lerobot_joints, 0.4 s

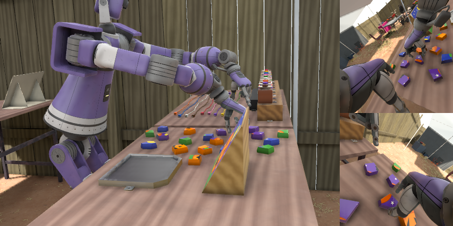R joints 98 10 -100 79 42 -62 77, 569 66 884, 0 0 -100, 99 16 0, 29, tips 15 16 125, 15 77 126, 6 43 74, -10 40 66. L joints 85 56 -64 85 89 -57 -24, 568 254 963, 0 0 -100, -71 71 0, 72, tips 15 12 123, 15 -106 124, 6 -43 75, -10 -40 66. Torso joints 468. Base. Camera 696 -1351 1252, -27 94 -20, 96 26 -6
{"right_j1.pos": 97.8, "right_j2.pos": 10.2, "right_j3.pos": -100.3, "right_j4.pos": 79.1, "right_j5.pos": 41.7, "right_j6.pos": -61.8, "right_j7.pos": 76.8, "right_grip.pos": 30, "right_thumb_x.pos": 15.3, "right_thumb_y.pos": 16.2, "right_thumb_z.pos": 124.7, "right_index_x.pos": 14.6, "right_index_y.pos": 77.1, "right_index_z.pos": 125.6, "right_middle_x.pos": 6.0, "right_middle_y.pos": 43.5, "right_middle_z.pos": 74.5, "right_ring_x.pos": -9.8, "right_ring_y.pos": 40.2, "right_ring_z.pos": 66.2, "left_j1.pos": 84.5, "left_j2.pos": 55.9, "left_j3.pos": -64.4, "left_j4.pos": 84.8, "left_j5.pos": 89.2, "left_j6.pos": -56.9, "left_j7.pos": -23.5, "left_grip.pos": 75, "left_thumb_x.pos": 15.1, "left_thumb_y.pos": 12.3, "left_thumb_z.pos": 123.0, "left_index_x.pos": 15.4, "left_index_y.pos": -105.5, "left_index_z.pos": 123.8, "left_middle_x.pos": 6.2, "left_middle_y.pos": -43.4, "left_middle_z.pos": 74.5, "left_ring_x.pos": -10.1, "left_ring_y.pos": -40.2, "left_ring_z.pos": 66.5, "t1.pos": 468.5, "forward.pos": 0.0, "left.pos": 0.0, "turn_left.pos": 0.0}

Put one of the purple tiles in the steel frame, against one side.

{"right_j1.pos": 95.8, "right_j2.pos": 9.2, "right_j3.pos": -100.7, "right_j4.pos": 77.1, "right_j5.pos": 39.9, "right_j6.pos": -60.5, "right_j7.pos": 77.3, "right_grip.pos": 29, "right_thumb_x.pos": 15.2, "right_thumb_y.pos": 18.3, "right_thumb_z.pos": 124.7, "right_index_x.pos": 15.1, "right_index_y.pos": 75.1, "right_index_z.pos": 125.7, "right_middle_x.pos": 6.2, "right_middle_y.pos": 43.5, "right_middle_z.pos": 74.0, "right_ring_x.pos": -9.8, "right_ring_y.pos": 40.2, "right_ring_z.pos": 66.4, "left_j1.pos": 84.5, "left_j2.pos": 55.9, "left_j3.pos": -64.4, "left_j4.pos": 84.8, "left_j5.pos": 89.2, "left_j6.pos": -56.9, "left_j7.pos": -23.5, "left_grip.pos": 74, "left_thumb_x.pos": 15.0, "left_thumb_y.pos": 12.0, "left_thumb_z.pos": 123.1, "left_index_x.pos": 15.3, "left_index_y.pos": -105.7, "left_index_z.pos": 123.9, "left_middle_x.pos": 6.4, "left_middle_y.pos": -43.3, "left_middle_z.pos": 75.1, "left_ring_x.pos": -10.1, "left_ring_y.pos": -40.2, "left_ring_z.pos": 66.3, "t1.pos": 468.4, "forward.pos": -0.1, "left.pos": -0.1, "turn_left.pos": 0.0}
